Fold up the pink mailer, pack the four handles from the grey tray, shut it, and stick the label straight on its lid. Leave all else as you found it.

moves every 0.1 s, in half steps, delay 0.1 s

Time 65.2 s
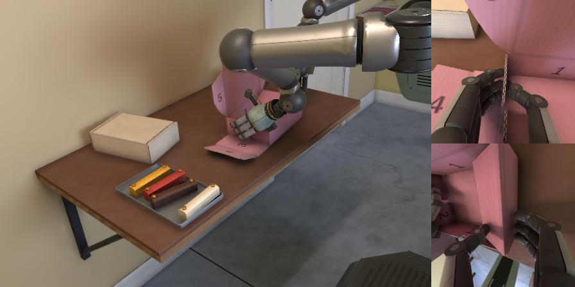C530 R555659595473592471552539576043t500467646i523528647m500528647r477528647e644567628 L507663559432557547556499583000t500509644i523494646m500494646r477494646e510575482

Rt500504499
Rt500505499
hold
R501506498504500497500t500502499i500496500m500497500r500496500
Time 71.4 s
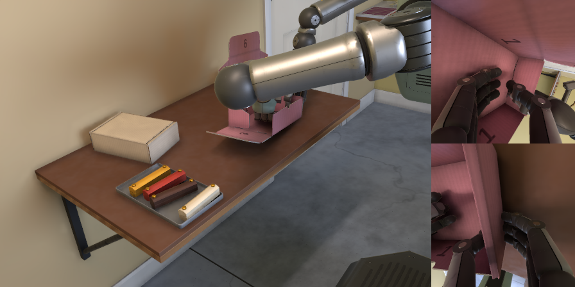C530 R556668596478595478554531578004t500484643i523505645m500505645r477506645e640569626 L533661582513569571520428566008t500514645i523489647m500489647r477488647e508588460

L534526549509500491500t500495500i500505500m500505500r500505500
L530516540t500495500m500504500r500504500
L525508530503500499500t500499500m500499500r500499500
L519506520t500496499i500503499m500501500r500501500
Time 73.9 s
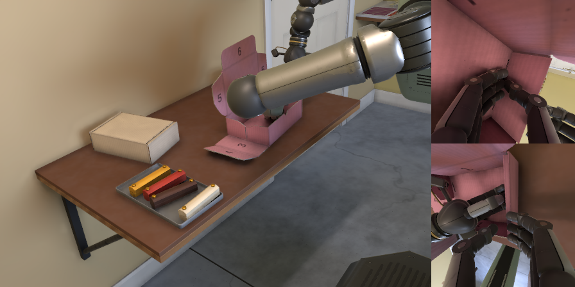C530 R555649595478593470554537575016t500482644i523515645m500515646r477515646e642562627 L541667597519561577514421560000t500509645i523499645m500497646r477497646e513598471

hold
R502498501r500501500
hold
hold
hold
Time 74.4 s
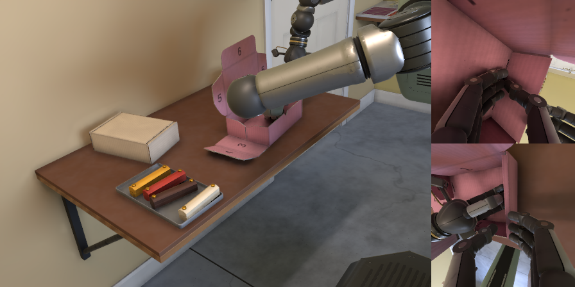C530 R555649596478593470554537575018t500481645i523517646m500517647r477517647e642562627 L541667597519561577514421560000t500509645i523499645m500497646r477497646e513598471

R498500499t500504500i500497500m500497500r500496500e490492494
R497502496501500498500t500506500i500496500m500495500r500495500e486492497 Le503504504
R496500495504500497500i500495500r500495500
R496500495t500506500i500495500m500495500r500495500
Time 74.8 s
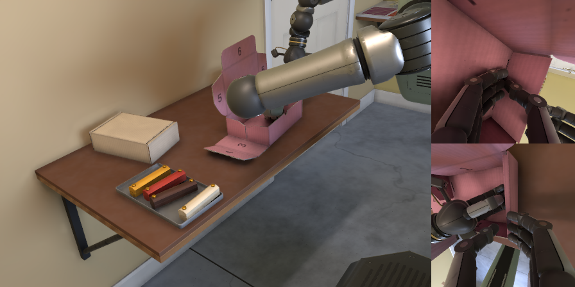C530 R555649595479593471555536576012t500485645i523515646m500514647r477514647e641561627 L541667597519562577514421560000t500509645i523499645m500497646r477497646e513598471

R496504495503500499500t500506500i500495500m500495500r500495500
R496506495t500506500i500495500m500495500r500495500
R497510496501500498500t500506500i500495500m500495500r500495500
R499512497i500495500m500495500r500495500
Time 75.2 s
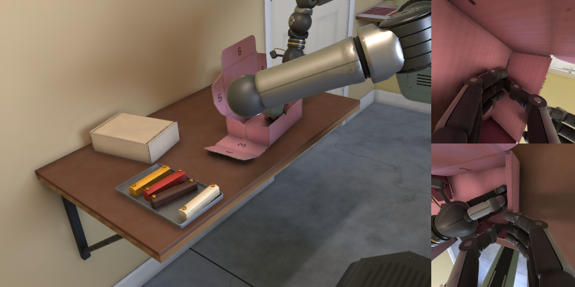C530 R554651594480594472555534576000t500491645i523509647m500509647r477509647e639561626 L541667597519561577514421560000t500509645i523499645m500497646r477497646e513598471

R500516500t500502499i500499500m500499500r500499500 L504510500
R502520501t500505498i500499500m500498500r500499500 L507508504
R503520499m500499500r500499500 L509508505
R503522499 L509508508
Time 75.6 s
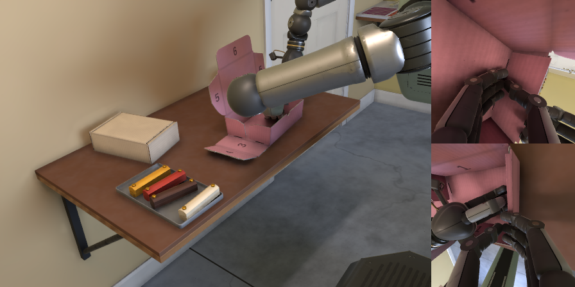C530 R553652594480594473555534576000t500491646i523504646m500504646r477504646e638561626 L541667597518562576515421560000t500509645i523499645m500496646r477497646e513597472

R503524499m500501501 L509508508
R504524500t500505498 L509508505
R506526501m500502500r500502500 L504508500m500502499
R508528502t500505497m500503500 Lt500493497r500501499
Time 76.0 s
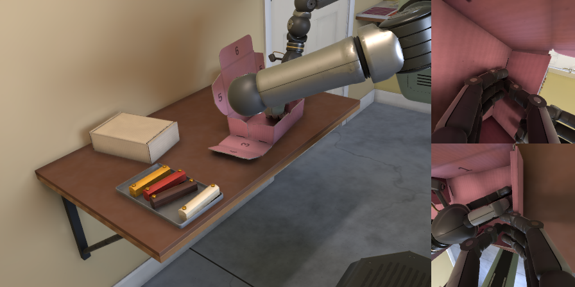C530 R553653594480594473555534577000t500490646i523503645m500503646r477502646e637562626 L543667598519561577514421560000t500509645i523499645m500496646r477497646e513598473

R508532502 L500508496t500492497
R508534502t500505497i500503501m500504501 Lt500491496i500501499m500503498r500502499
R508534502t500505498m500505502 L498508492
R508536502t500505498m500506502 L496508491t500489495i500501499m500504498
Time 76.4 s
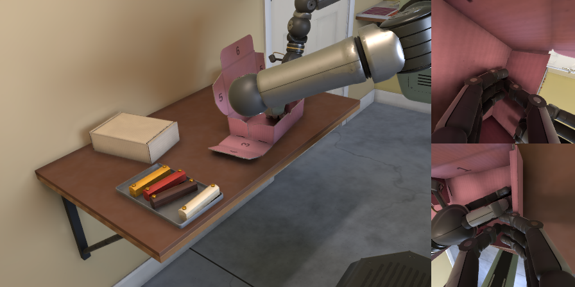C530 R553654594479594473555534577000t500489646i523501644m500502644r477501644e637562626 L543667598519561577514421559000t500509645i523500645m500496646r477498645e513598473

Rt500505498r500504502 Li500501500r500502500
Rt500504498m500507502 Lt500488494r500502499
Lt500487494i500502499m500505497
Rm500508502 Lt500486493m500506497r500502499
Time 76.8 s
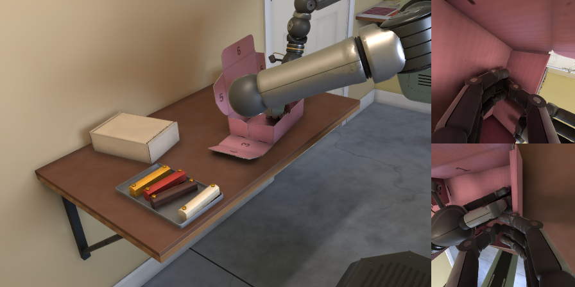C530 R553654594480594474555533577000t500488645i523501644m500501644r477500644e637563626 L542667598519561577514421559000t500508645i523502644m500496647r477501644e513598473

R507532499 Lt500489495i500501500m500505498r500501500
Rt500504498 Lt500496498i500497502m500501499r500497502
R507528499t500503498 L496506491t500497498i500496502m500500499r500495502
R507508499m500509502 L491492479t500506500i500488503m500491501r500488503
R507486499 L483476465t500521501i500475503m500475502r500475503
R507472499 L477460455t500525500i500472501m500471501r500471501
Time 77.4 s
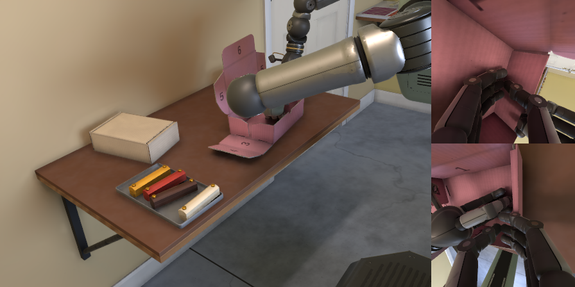C530 R553654594481595473555533577000t500489644i523503645m500504644r477502645e637562625 L541666595519562577514421560000t500511645i523495646m500493647r477494646e513597471

R505466498t500507497i500499500m500501501r500499500 L479452447499502502500t500528500i500471500m500478500r500478500
R505478496t500517492i500493497m500492498r500493497 L475448438497506501500t500519499i500481499m500483499r500482499
Rt500495501i500501501m500504501r500501501 L468448430495508502500t500511499m500490499
R497498496499502502500t500495503i500501502m500502501r500502502 L464448425495508502500i500495499m500494499
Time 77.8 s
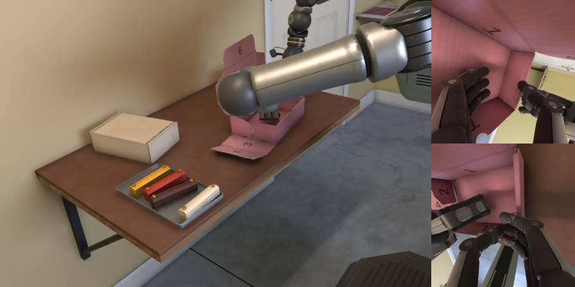C530 R554649594480594473555534576000t500496642i523501644m500509646r477501644e639560626 L536656583520563575516422561055t500538645i523465647m500465648r477467647e508591459

R495500497498504503500t500495503i500503502m500499500 L464448420495508502500
R491500492494506506500m500498500 L464452420495508502500
R482500488491512509500t500501501m500497500 L463458422496510500500t500499500m500501500
R473500483489518512500t500502500m500497500 L461468423497512501500t500499500m500501500
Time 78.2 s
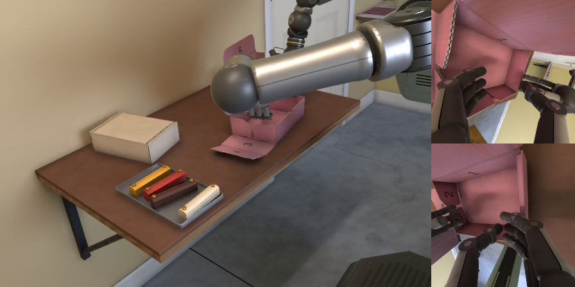C530 R552649593476593470557538573001t500490645i523504646m500509646r477504647e640561626 L528645566524566571521425563062t500540645i523462646m500461647r477462647e506581443

R466502479484522516500t500502500m500497500 L455480425499512502500
R461500476482524520500t500505497i500497499m500498499r500497498 L453492428500514500500e508480449
R458502477482526520500t500515491i500491496m500493496r500491495 L452500430500514500500e508482457
R460508473483524518500t500524486i500487494m500488494r500486493 L452504430499514502500
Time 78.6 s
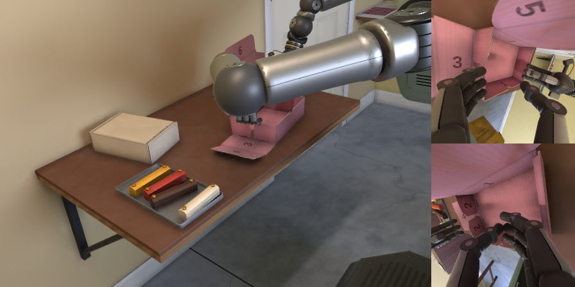C530 R545649589463586466562551560000t500492645i523504646m500507647r477504647e643567627 L520642552529567569526425561060t500540645i523462646m500462647r477462647e507575429

R462520470484520516500t500517490i500491496m500490495r500491496 L452508430499514502500
R466544467490514510500t500508496i500499500m500492497r500499500 L450506429500514500500
R471562466494508506500t500499500i500506503m500495498r500506503 L450506429502514501500
R479556472t500493502i500509504m500498499r500509504 L452510434502512501500
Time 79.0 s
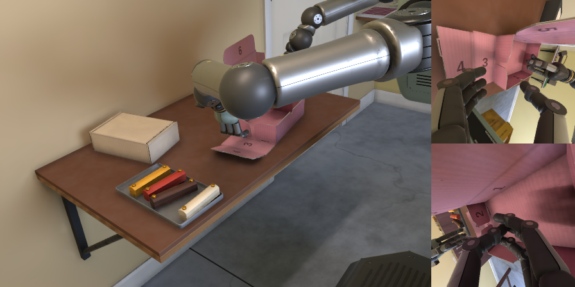C530 R535656582448578464564563544000t500499641i523494642m500511647r477494642e643576627 L507643534536567565534426557060t500540645i523462646m500462647r477462647e510573420

R489536482 L454514442501510498500
R498516492m500498500 L461522455504508497500
Rt500503499i500499500m500496499r500500501 L466530467505506498500
Rt500514493i500493497m500491497r500494497 L469538478506504497500
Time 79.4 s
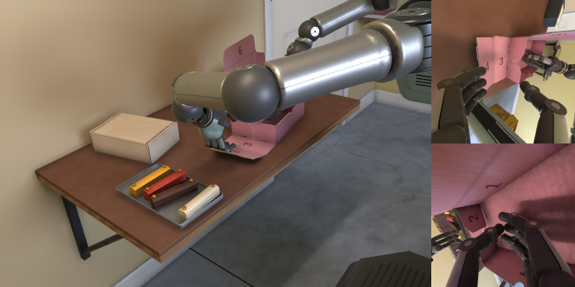C530 R532663579447577464564564543000t500493643i523502646m500509646r477501645e639582625 L498648523541565564537424553060t500540645i523462646m500462647r477462647e511573417

Rt500522487i500488494m500486494r500488494 L473540487505500496500
Rt500519488i500491495m500488494r500491495 L485526494504500497500
Rt500510494i500498499m500490496r500498499 L497508498
R503498499t500502499i500505503m500493498r500505503
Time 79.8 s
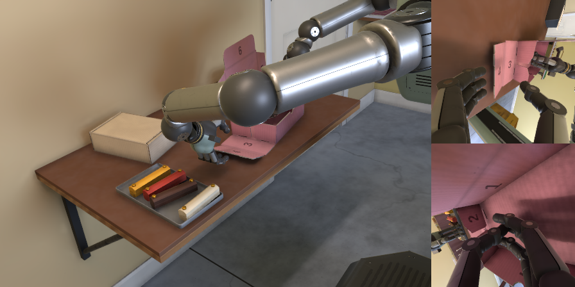C530 R532663579447577464564564543000t500500640i523492641m500511647r477492641e639582625 L493654520543561566536421550060t500540645i523462646m500462647r477462647e511576419

Rt500495502i500509505m500496499r500509505
Rt500492503i500509504m500498500r500509504
hold
hold
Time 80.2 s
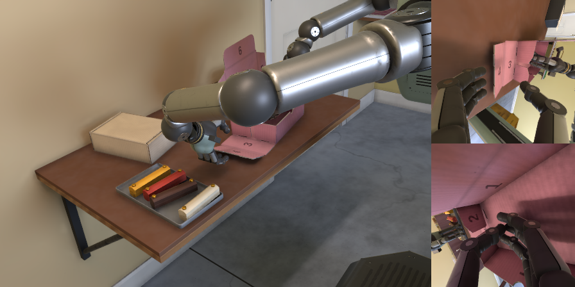C530 R532663579447577464564564543000t500495642i523500645m500510647r477500645e639582625 L493654520543562566536421550060t500540645i523462646m500462647r477462647e511576419

Rt500507496i500497498m500494497r500496498
Rt500518490i500491495m500488494r500490495 L503496502
Rt500522486i500488494m500486493r500488494
Rt500514492i500494497m500489495r500494497
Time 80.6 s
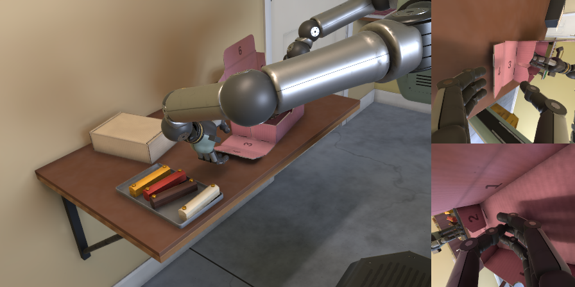C530 R532663579447577464564564543000t500496641i523499644m500509646r477498644e639582625 L493654520543562566536421550060t500540645i523462646m500462647r477462647e511576419

Rt500505497i500501501m500492497r500502501
Rt500498501i500507504m500495499r500507504
Rt500492503i500509505m500498500r500510505
R505504498t500492503i500508504m500499500 L520504505504496497500t500503500i500497500m500497500r500496500
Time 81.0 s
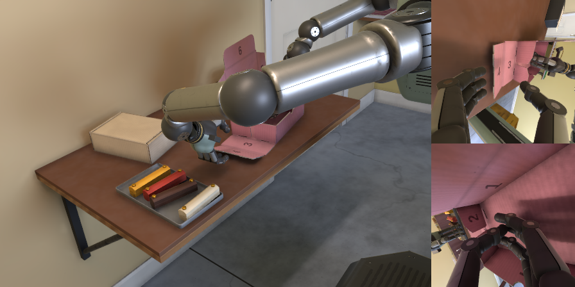C530 R532663579447577464564564543000t500498640i523496643m500511647r477496643e639582625 L493654520543562566536421550060t500540645i523462646m500462647r477462647e510576419

R513516498502498501500m500499500 L552516509508488493500t500507500i500493500m500493500r500493500
R518522496502494501500t500501500i500500499m500497499r500499500 L566520509516488488500t500510500i500490500m500490500r500490500
R521524496499494502500t500513493i500493496m500491496r500493496e504506500 L551514508525492484500t500512500i500488500m500488500r500488500
R520524497499494502500t500522487i500488494m500486494r500488494 L532510509529496482500t500513500i500488500m500488500r500488500
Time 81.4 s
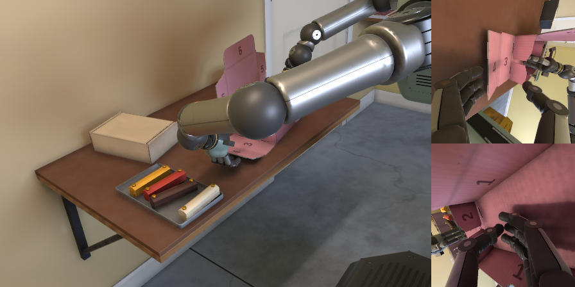C530 R535666578448577463562564545000t500493642i523501645m500509647r477501646e640583625 L502657523542553574528415545074t500546645i523455647m500455647r477455647e513580414

R517524498500494500500t500521487m500487494 L525508512526498482500t500512500i500489500m500489500r500489500
R515522497500496500500t500512492i500496498m500490495r500497498 L528504523520500488500
R518526496t500505497i500503502m500494497r500504502 L533500535510500494500
R518528496499498497500t500499500i500508504m500498499r500508504 L542500544504500497500i500496500m500496499r500496499e494512519
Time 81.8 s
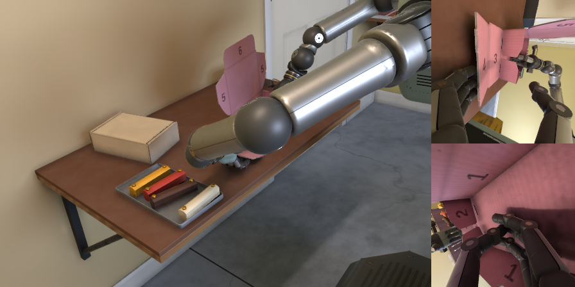C530 R536669578448576462559565548000t500498640i523491641m500508646r477492640e641584625 L508657526546535581519406530095t500558645i523445647m500445647r477445647e515586413

Rt500494502i500510505m500503501r500510505 L544498548i500496500m500496499r500496499
Rt500495501m500505501 L542494544i500496499m500496499r500496499
R512522495497500498500t500496501m500507502 L538488539i500496499m500496499r500496499
Rt500498500 L532484534
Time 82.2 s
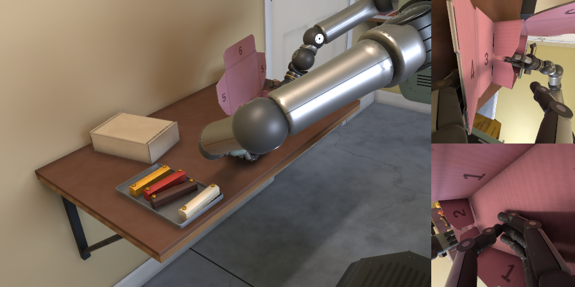C530 R537670578449577461560564548000t500490642i523501645m500503645r477501645e641584625 L516657535546535582518406529100t500559645i523441647m500441646r477441646e514588416

Rm500509502 L524482532
L520478530m500501500r500501500
L518476529i500502501m500502501r500503501
Rm500510503 L519474527i500503501m500503501
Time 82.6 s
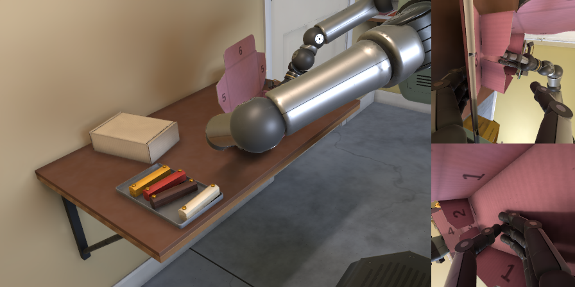C530 R537670578449577461560564548000t500489642i523501646m500502645r477500645e641584625 L521653542546534582518406529104t500559645i523438646m500438645r477438645e513589418

L518474526i500504501m500504501r500505501
Rt500499500 L517476523i500504501m500505501r500506502
Rm500511503 L517476523i500504500m500505501
L513478518m500505501r500506501
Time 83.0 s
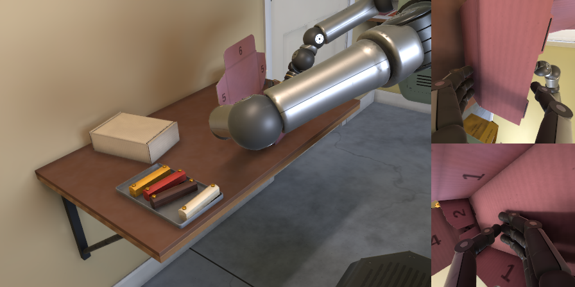C530 R537670578449577461560564548000t500488642i523501646m500502645r477500645e641584625 L524648547546535582518406530103t500560645i523440647m500440646r477439646e513588420

L508482514i500504500m500505501r500506501
L505490507r500506501
Li500500501
Rt500501500 Li500499500r500505501
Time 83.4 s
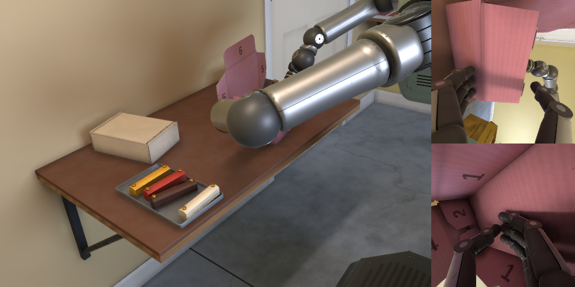C530 R537670578449577461559564548000t500487642i523501646m500502644r477500645e641584625 L525646549546534582518406529100t500560645i523444646m500442647r477442647e512588421

hold
hold
L501502498505500498500t500497500i500503500m500503500r500504500
L501504494512502495500t500493500i500507500m500506500r500506500
L499506493515502494500t500490500i500510500m500509500r500509500
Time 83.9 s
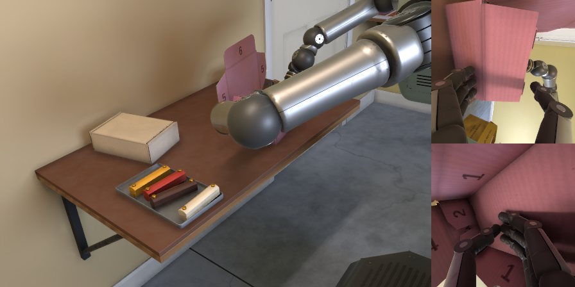C530 R537670578449576461559564548000t500487642i523501646m500502644r477500645e641584625 L525646549547532582517405527097t500559645i523444646m500444647r477444647e512588421

L499506493512502495500t500489500i500511500m500511500r500511500
L501506494512504495500i500512500m500512500r500512500
L501506494511504497500t500494500i500512500m500512500r500512500
L500506496508502498500t500495500i500512500m500512500r500512500
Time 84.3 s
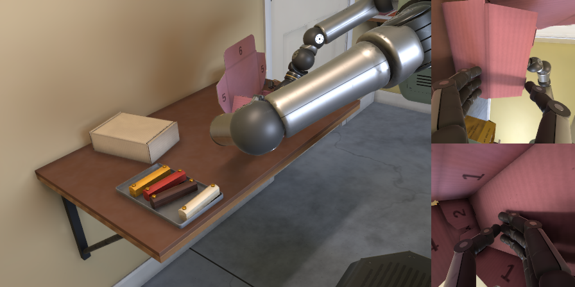C530 R537670578449577461560564548000t500487642i523501646m500502644r477500645e641584625 L525647547550524584515403519079t500549645i523454646m500453647r477452647e513591420

L502506497505500498500t500494500i500512500m500512500r500511500
L503504499502500501500t500493500i500512500m500512500r500512500
L502504501499500502500t500491500i500505500m500510500r500510500
L503504502496500503500t500490500i500505500m500505500r500505500
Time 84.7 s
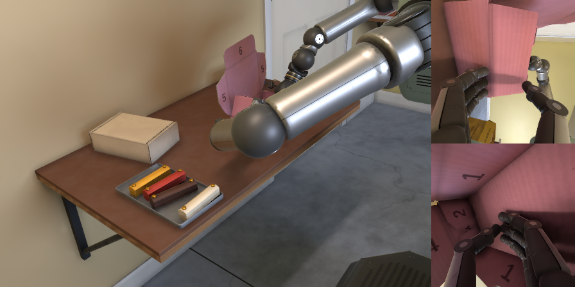C530 R537670578449577461560564548000t500487642i523501646m500502644r477500645e641584625 L525648546550520584515402515061t500544645i523467647m500465647r477465647e514593420

L503504502493500505500t500489500i500504500m500504500r500504500
L503504504489500508500t500498500i500502500
L504506505486500508500t500489498i500508499m500508499r500508499
L505504507480498512500t500480494i500512497m500512497r500513497
